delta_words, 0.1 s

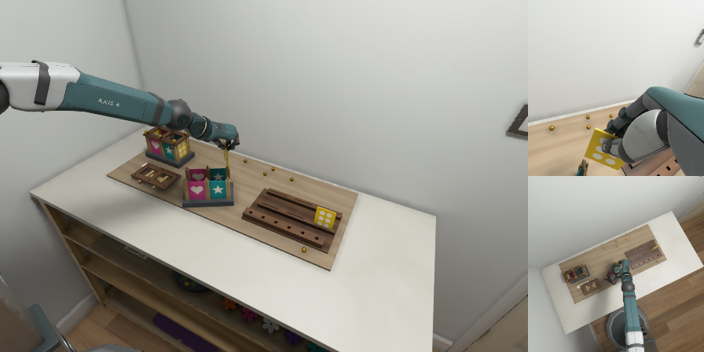R -101 499 785, -3 89 46, 97 -8 21, 0, tips 14 38 124, 23 51 125, 6 53 125. Base. Camera 724, 3 62 79, 100 -4 0

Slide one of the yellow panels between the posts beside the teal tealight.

R right 1 tipaway 0t502509497i499494498m500497498 B540500485
